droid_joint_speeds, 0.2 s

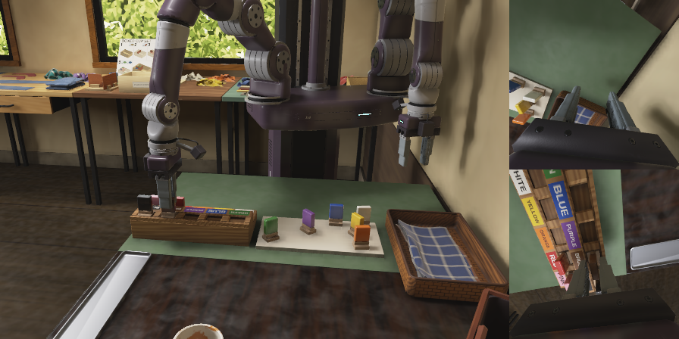R joints 54 42 13 108 1 16 57, 281 -487 96, 1 0 -100, 94 -35 1, 22. L joints -8 -2 50 122 0 11 5, 276 160 146, 0 0 -100, 5 100 0, 50. Torso joints 670. Base. Camera 1214 -479 525, -91 20 -36, 21 98 0

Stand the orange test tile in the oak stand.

[0.00, -0.18, -0.05, 0.08, -0.01, 0.16, 0.01, 0.70, 0.00, 0.00, 0.00, 0.00, 0.00, 0.00, 0.00, 0.47, 0.000, 0.000, 0.000, 0.00]
